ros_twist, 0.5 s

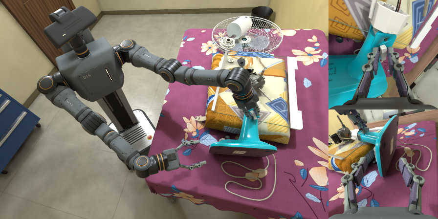R 713 204 144, 27 95 -18, 91 -31 -28, 70. L 711 490 171, 28 35 -90, 33 84 43, 17. Camera 911 27 828, -55 21 -81, 52 85 -13

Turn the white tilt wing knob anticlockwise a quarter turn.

right_twist: {linear: {x: 0.000, y: 0.000, z: 0.000}, angular: {x: 0.00, y: 0.00, z: 0.00}}
right_gripper: {position: 0.070}
left_twist: {linear: {x: 0.001, y: 0.001, z: 0.001}, angular: {x: -0.48, y: -0.58, z: 1.49}}
left_gripper: {position: 0.011}
